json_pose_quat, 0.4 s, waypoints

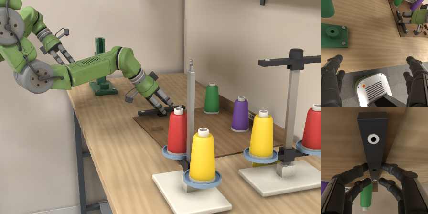R 587 -148 40, 64 -4 -77, 6 100 0, 20, tips 18 -18 147, 18 19 147, -18 16 146, -18 -16 146. L 345 200 147, 45 -47 -76, -32 -88 36, 126, tips 18 74 147, 18 -74 147, -18 -74 147, -18 74 147. Base. Camera -117 -1440 516, 45 84 -31, 88 -47 -1
{"right": {"position": [0.587, -0.148, 0.040], "rotation": [0.340, 0.029, 0.940, -0.008], "gripper": 0.020, "thumb": [0.018, -0.018, 0.147], "index": [0.018, 0.019, 0.147], "middle": [-0.018, 0.016, 0.146], "ring": [-0.018, -0.016, 0.146]}, "left": {"position": [0.345, 0.200, 0.147], "rotation": [0.223, 0.930, -0.110, 0.270], "gripper": 0.126, "thumb": [0.018, 0.074, 0.147], "index": [0.018, -0.074, 0.147], "middle": [-0.018, -0.074, 0.147], "ring": [-0.018, 0.074, 0.147]}, "base": [0.000, 0.000, 0.000]}

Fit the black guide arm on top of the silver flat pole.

{"right": {"position": [0.587, -0.149, 0.051], "gripper": 0.003, "thumb": [0.018, -0.003, 0.141], "index": [0.018, 0.000, 0.139], "middle": [-0.018, -0.001, 0.139], "ring": [-0.018, 0.000, 0.139]}, "left": {"position": [0.346, 0.200, 0.147]}}
